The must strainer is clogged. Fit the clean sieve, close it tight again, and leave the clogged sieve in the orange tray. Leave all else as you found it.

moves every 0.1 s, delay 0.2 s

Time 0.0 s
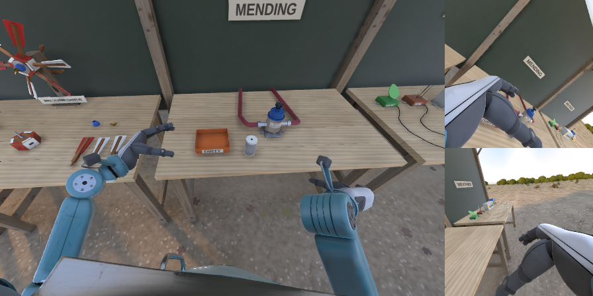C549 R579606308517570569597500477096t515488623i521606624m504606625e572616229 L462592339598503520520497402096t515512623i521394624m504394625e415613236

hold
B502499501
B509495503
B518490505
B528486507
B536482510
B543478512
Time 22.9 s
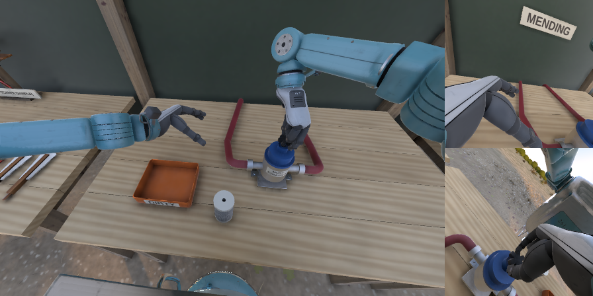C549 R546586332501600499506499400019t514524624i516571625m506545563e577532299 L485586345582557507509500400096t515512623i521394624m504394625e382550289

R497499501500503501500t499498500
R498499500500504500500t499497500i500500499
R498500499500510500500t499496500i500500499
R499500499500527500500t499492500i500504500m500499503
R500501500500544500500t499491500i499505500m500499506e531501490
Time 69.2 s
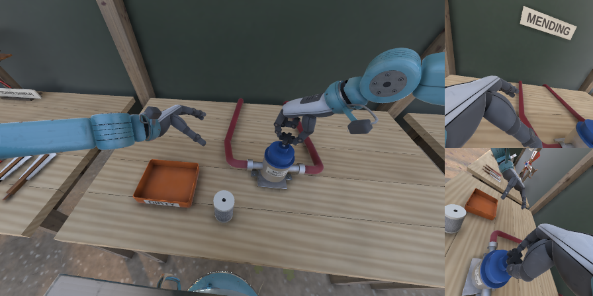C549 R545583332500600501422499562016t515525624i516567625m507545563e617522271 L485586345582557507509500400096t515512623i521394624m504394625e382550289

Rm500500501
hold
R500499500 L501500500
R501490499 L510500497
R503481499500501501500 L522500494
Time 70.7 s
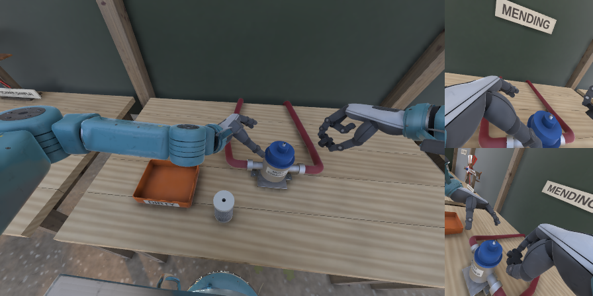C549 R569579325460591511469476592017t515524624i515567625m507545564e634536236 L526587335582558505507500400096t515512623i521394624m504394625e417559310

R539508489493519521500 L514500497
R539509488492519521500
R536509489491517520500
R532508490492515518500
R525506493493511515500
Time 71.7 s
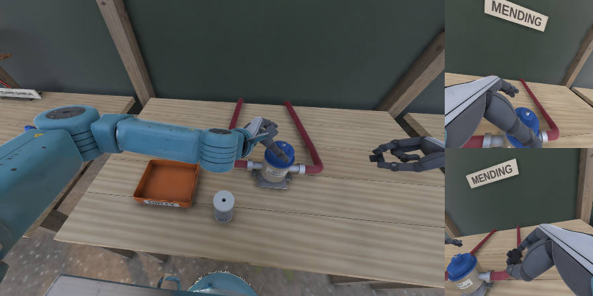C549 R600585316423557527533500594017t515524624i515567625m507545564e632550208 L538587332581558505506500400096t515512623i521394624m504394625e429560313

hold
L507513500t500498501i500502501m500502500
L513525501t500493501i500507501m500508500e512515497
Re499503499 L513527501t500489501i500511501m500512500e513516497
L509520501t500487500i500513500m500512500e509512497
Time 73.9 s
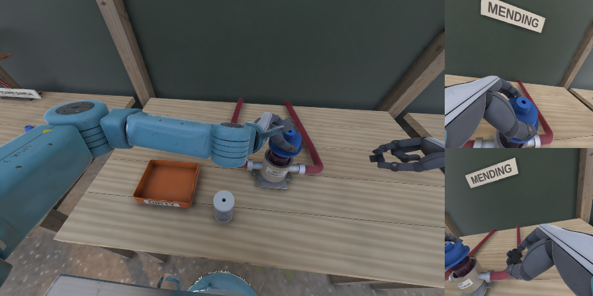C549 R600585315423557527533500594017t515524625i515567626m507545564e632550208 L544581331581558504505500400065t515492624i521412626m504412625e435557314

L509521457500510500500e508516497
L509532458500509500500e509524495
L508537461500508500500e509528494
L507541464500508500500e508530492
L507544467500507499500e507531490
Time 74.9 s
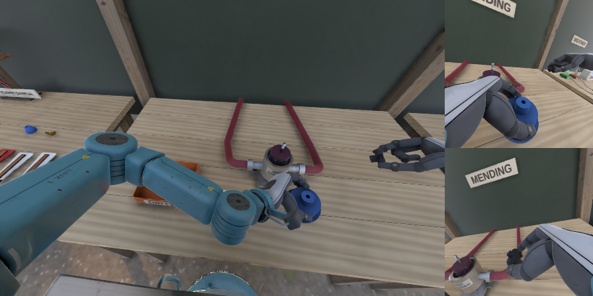C549 R600585315423557527533500594017t515524624i515567626m507545564e632550208 L551605295580558483479500402065t515492624i521413626m504412625e441577307

L500519499
L500509501
hold
hold
hold
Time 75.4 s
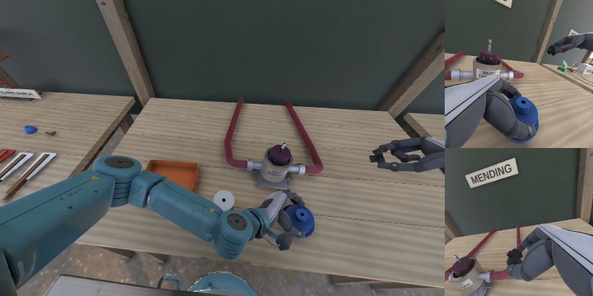C549 R600585315423557527533500594017t515524624i515567626m507545564e632550208 L552619291579558481476500403065t515492624i521413626m504412625e441586302

hold
L500507500e498508494
L500514500e495516488
L499515500e495515489
L499511500e498508493
L500506500
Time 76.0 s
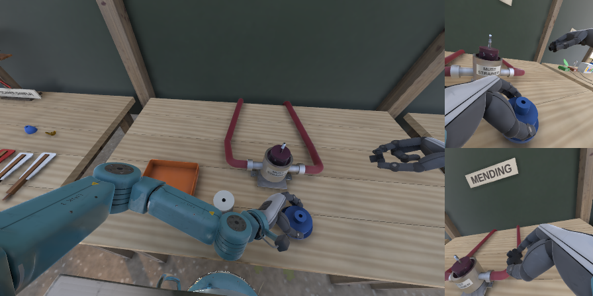C549 R600585315423557527533500594017t515524624i515567626m507545564e632550208 L552623291579558481476500403065t515492624i521413626m504412625e440589299

hold
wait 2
Lt500489500i500507500m500504500
L500499500t499500500i500500501m500500501
Lt500501500i500499500m500499500
L500497500t500501500i500499500m500498500
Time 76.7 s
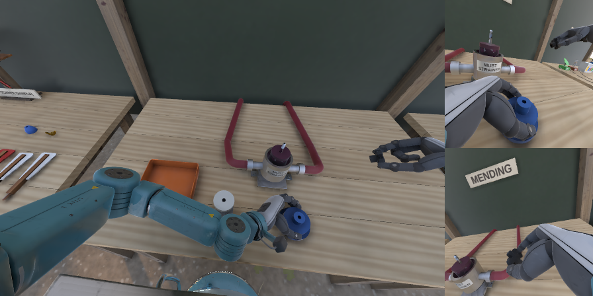C549 R600585316423557527533500594017t515524624i515567626m507545564e632550208 L552625291579558481476500403065t516492624i521412626m504412625e439591298

L496489501t500501500i500498500m500498500
L491478502t500502500i500497500m500497500
L487467504t500509500i500492500m500492500e489482514
L485459506500499500500t500514499i500488499m500488499e489476517
L487454510500498500500t500515498i500488498m500487499e492473517
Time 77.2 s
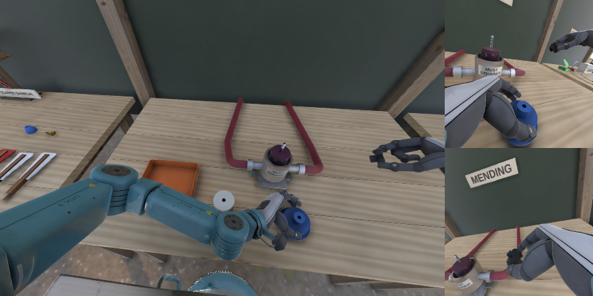C549 R600585316423557527533500594017t515524624i515567626m507545564e632550208 L549618292579558481477500403073t515496625i521408626m504408626e436587301

L491452513500498500500e495471517
L494450516500497500500e499470516
L495450518500496500500t500501500e500469515
L494453521500495500500e499469513
L493456525500494500500e496469512
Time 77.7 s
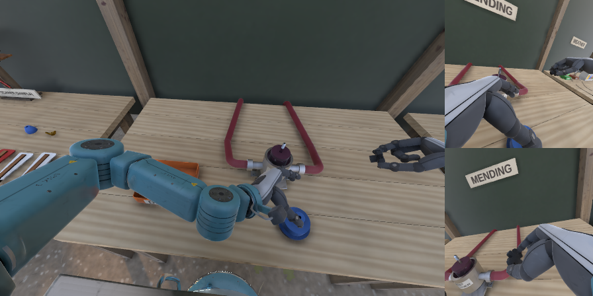C549 R600585316423557527533500594017t515524624i515567626m507545564e632550208 L544596297580558484480500402096t515512623i521395624m504394625e434575308

L491462532500493500500
L490470539500492500500
L489486543500491500500
L489503543500490500500e488498499
L490521537500491500500e489508496
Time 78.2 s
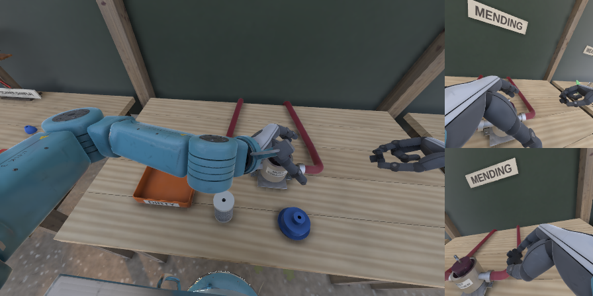C549 R600585315423557527533500594017t515524624i515567626m507545564e632550208 L540575313581558493491500400096t515512623i521395624m504393625e431561313

L493530528500494500500e492515494
L495529518500496500500e495516494
L496521512500497500500e497512496
L498511506e499506498
L500504502
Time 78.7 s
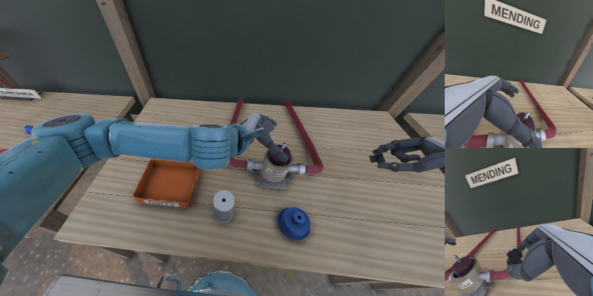C549 R600585315423557527533500594017t515524624i515567626m507545564e632550208 L536584330582558503504500400096t515512623i521395624m504393625e426565311

hold
hold
hold
L507512500t500495501i500510501m501507500
L515523501t500489501i500515501m501512500
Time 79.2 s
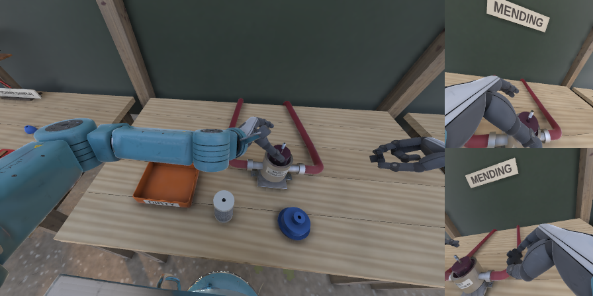C549 R600585315423557527533500594017t515524624i515567626m507545564e632550208 L535587332581558504506500400096t515512623i521395624m504393625e426566310

L518527501t500487501i500514501m500513501e517516496
L515524501t500487500i500512500m500513500e515513496
L511518501t500488500i500512500m500512500e511510497
L507512500t500488500i500511500m500512500e507507498
L503506500t500488500i500512500m500512500e504503499
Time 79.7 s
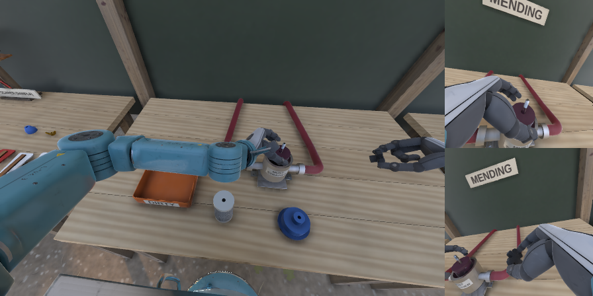C549 R600585316423557527533500594017t515524624i515567626m507545564e632550208 L542598332581558504506500400068t515496624i521414625m504411625e432572309

L501502500t500489500i500499500m500512500
L501501499t500499500i499501500m500505500
L501502499t500495499i499506499m500501499
Lt500487498i499512498m500503498
L501501499500500500500t501481497i500515497m500506498
Li500514498
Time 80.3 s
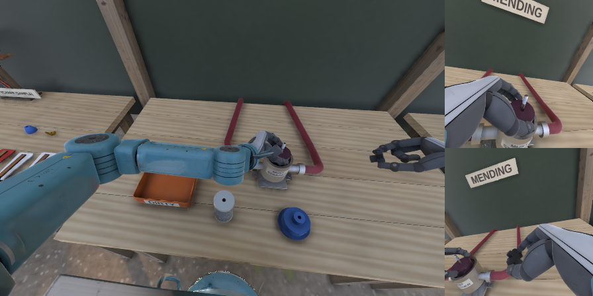C549 R600585315423557527533500594017t515524624i515567626m507545564e632550208 L544600332581558505506500400051t515487625i521421626m504421626e434574308

Lt501481497i499515498m500508499
hold
L500495499
L500484499
L500469499e501482508
L500456499e502474510
L500448499e503470511
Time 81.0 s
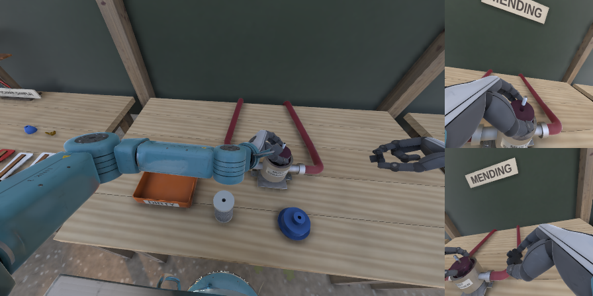C549 R600585315423557527533500594017t515524624i515567626m507545564e632550208 L544597332581558505506500400048t515485624i521423626m504421625e434573309

L500445499e504468510
L500445499e504467509
L500445500e505466507
L489456499e493473504
L472474498500501500500e475485499
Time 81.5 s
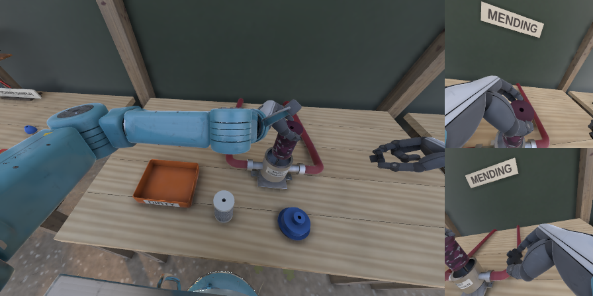C549 R600585315423557527533500594017t515524624i515567626m507545564e632550208 L544572332581558505506500400048t514485624i521423626m504421625e436558314

L457494498500502500500e456498494
L451508497500503500500e447506488
L450517496500503500500e443510482
L450519497500503500500e443510476
L450520502500503500500e444508470
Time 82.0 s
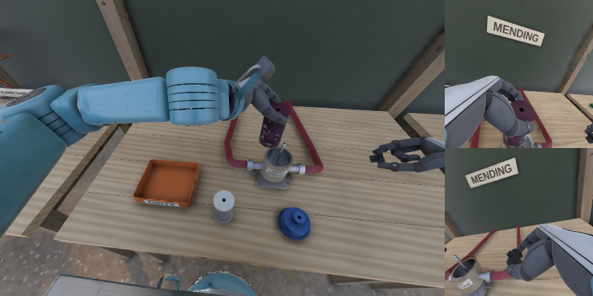C549 R600585315423557527533500594017t515524624i515567626m507545564e632550208 L529561331581558503503500400048t515486624i521423626m504422625e420552313

L451521509500503500500e447504466
L451521512500503500500
L451521510500503500500
L450520505500503501500
L449520500
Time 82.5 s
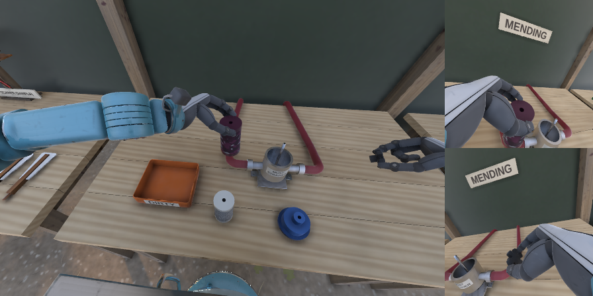C549 R600585316423557527533500594017t515524624i515567626m507545564e632550208 L503572333582558499498500400048t515486624i521423626m504422625e392555297

L450518495500502500500
L450518491499503500500
L451517486499503500500
L452516482500503500500
L457517482500503500500
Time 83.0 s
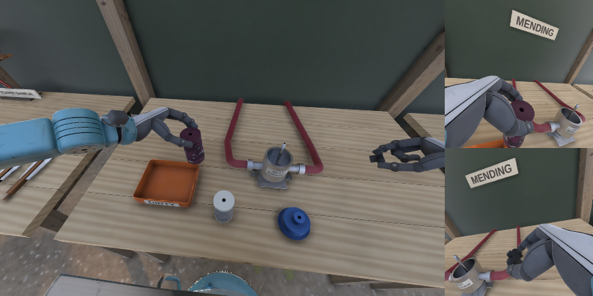C549 R600585315423557527533500594017t515524624i515567626m507545564e632550208 L476582332581558495493500400048t515486624i521423626m504422625e373551274

L465519487
Rt502508499 L475521492500502501500
L487522496
L496518499
Rt500508498 L500510500500500500500
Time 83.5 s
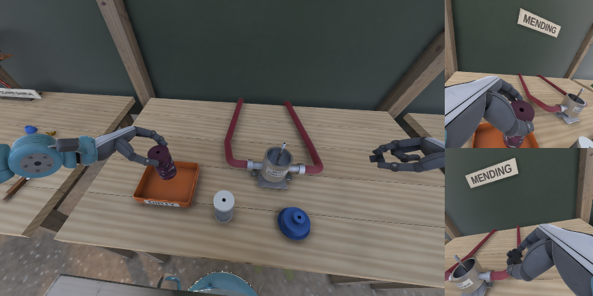C549 R600585316423557527533500594017t515524624i515567626m507545564e632550208 L456591325581558492490500401048t515486624i521423626m504422625e366544255

hold
hold
hold
hold
L501509500
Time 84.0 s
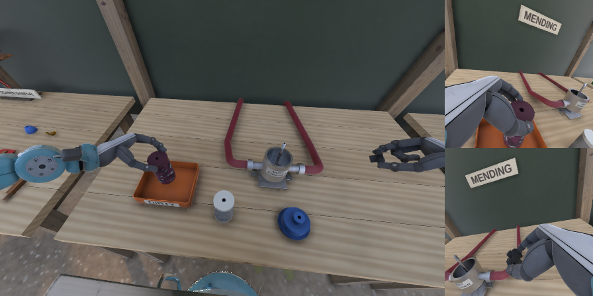C549 R600585316423557527533500594017t515524624i515567626m507545564e632550208 L454596325581558492489500401048t515486624i521423626m504422625e366545256

L501519500
L500525500
L500525500
L499521500
L499515500
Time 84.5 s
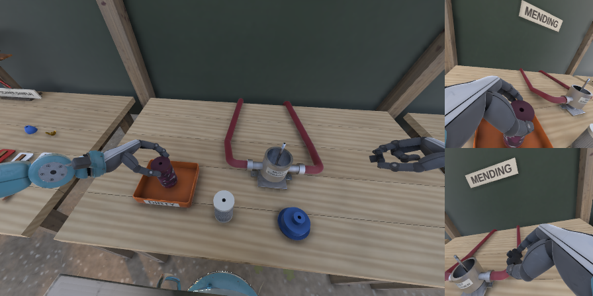C549 R600585315423557527533500594017t515524624i515567626m507545564e632550208 L455604325581558492490500401048t515486624i521423626m504422625e367547258

Re499501500
Lt500480497
L499502499
hold
hold
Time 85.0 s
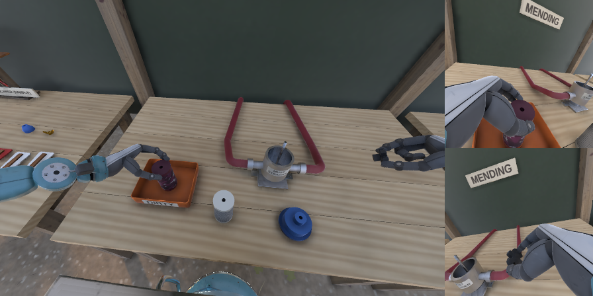C549 R600583315423557527533500594017t515524624i515567626m507545564e632548207 L454607324581558492489500401048t517486624i521423626m504422625e367549258

Lt498485498i500510498m500505499
L499501500t499495500i500503500m500502500
Lt500501500i500499500m500499500
L499498500t500501500i500499500
L496490499t500501500i500498500m500498500
L492479500500501500500t500502500i500498500m500497500
L492467499500503500500t500505500i500493500m500494500
L498463497500507500500t499509500i499489500m500489500
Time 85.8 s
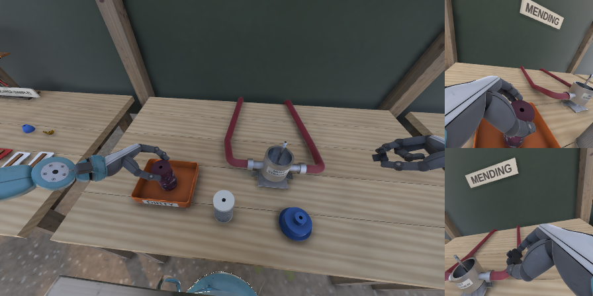C549 R600583315423557527533500594017t515524624i515567626m507545564e632548207 L454605324581558491489500401052t517488625i522421626m504420625e366548258

L518474492501515501500t499513500i499485500m500486500
L539491486501522501500t499516499i500484499m500484500
L550501484501525501500t499515498i500486498m500485500
L552502484501525502500i500491498
L552502483501525502500
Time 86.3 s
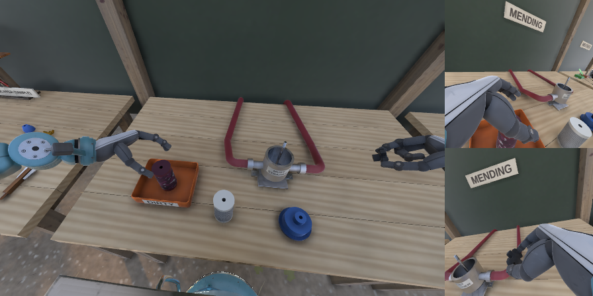C549 R600583315423557527533500594017t515524624i515567626m507545564e632548207 L459592320577559476470501405084t516503625i521403626m504404625e367546259

L552503482501525502500i500498500
L549503484501524501500
L544502485501521501500
L534501488501516501500
L524501491501511501500
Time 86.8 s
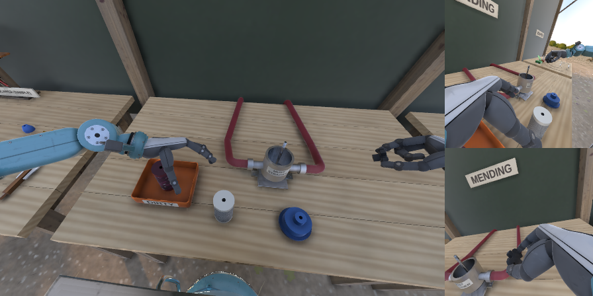C549 R600583315423558527533500594017t515524624i515567626m507545564e632548207 L485594310557562446431500428096t515512623i521393624m504394625e379560282

L512501496500506500500
L504500499500502500500
L500500500
hold
hold
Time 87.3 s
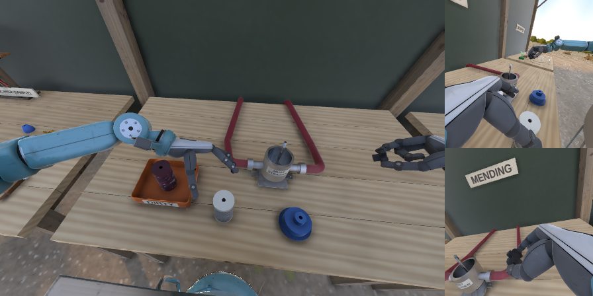C549 R600583315423557527533500594017t515524624i515567626m507545564e632548207 L496594306545563437419500442096t515512623i521394624m504394625e389565291

hold
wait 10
Re500492501 L504512494t500491501i500504501m500504500e503501497
L508524488t500485501i500509501m500510500
L510527485t500484501i500512501m500512500
L509526486t500486500i500512500m500512500
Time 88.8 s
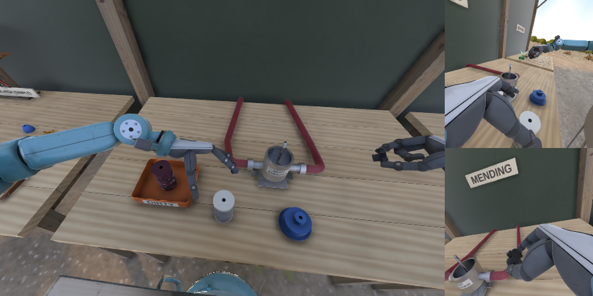C549 R600584315423557527533500594017t515524624i515567626m507545564e632548207 L496597305545563437419500442096t515510623i521395625m504395625e389566291

L507518491t500486500i500512500m500512500
L504511494t500486500i500511500m500512500
L502505497t500487500i500512500m500512500
Lt500489500i500512500m500512500
L500501499t500499500i500501500m500500499
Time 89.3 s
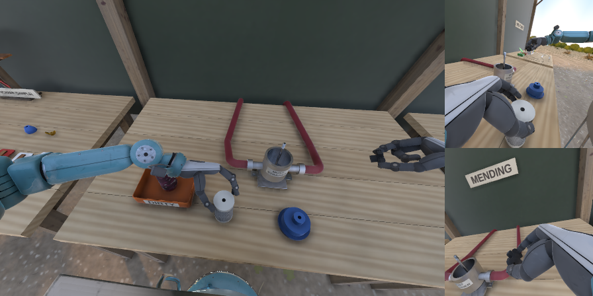C549 R600585315423557527533500594017t515524624i515567626m507545564e633548208 L500609300545563437419500442056t515486624i521415625m504415625e392572290

L500502499t500490498i500504499m500500499
Lt501481497i500508499m500503499
Lt500481496i500512499m500505499
Lt500481496i499514498m500508499
Lt500481496
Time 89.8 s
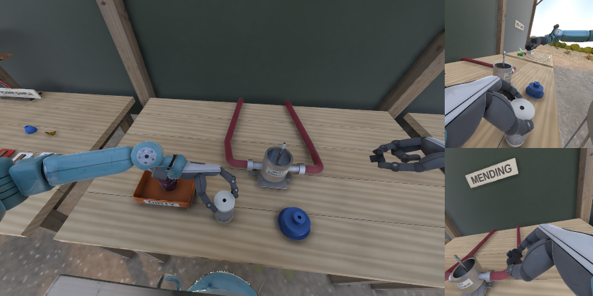C549 R600585315423557527533500594017t515524624i515567626m507545564e633548208 L500610299545563437419500442049t516482624i522418625m504418625e392572290

hold
L500494500
L500482500
L504467503500498500500
L510456508500495500500e501478512
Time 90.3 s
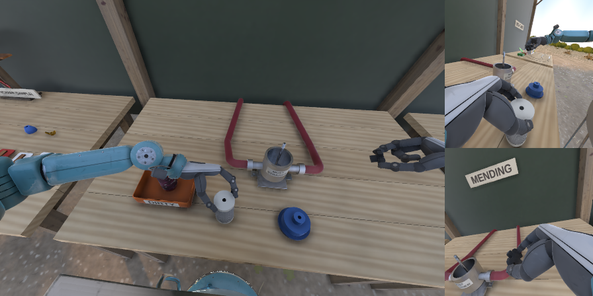C549 R600585315423557527533500594017t515524624i515567626m507545564e633548208 L500608299545563437419500442049t515482624i521419625m504419625e392572290

L517453514500491500500e506475517
L525455519500487500500
L531459523500485499500
L533461525500483499500
L534463526499482500500
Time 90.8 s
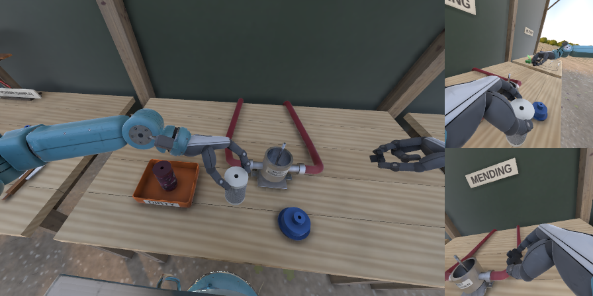C549 R600585315423557527533500594017t515524624i515567626m507545564e633548208 L509586306554563445428500430049t515482624i521419625m504419625e394561297

L536464527499481500500
L537467527500480499500
L538469528500480499500
L538472528500480499500
L538477528500480500500
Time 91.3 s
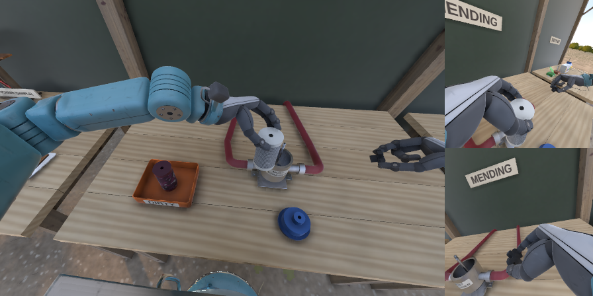C549 R600585315423557527533500594017t515524624i515567626m507545564e633548208 L529568320569563465455500411049t515482624i521419625m504419625e411554309

L530489522500484500500
L518503513500490500500e522501503
L507510506e508505500
L501507502500498500500e502503500
Le500501500
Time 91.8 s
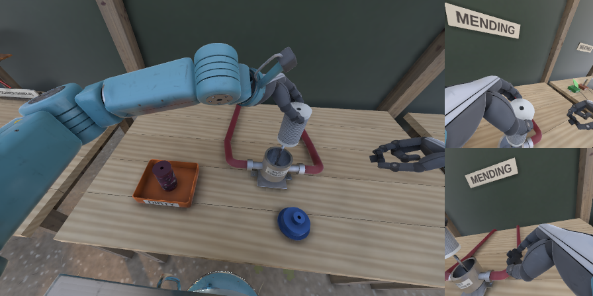C549 R600585316423557527533500594017t515524624i515567626m507545564e632548208 L544562332576563484479500402049t515482624i521419625m504419625e431551315

hold
L500500500
hold
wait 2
L500501499500500501500
L500502499500500503500
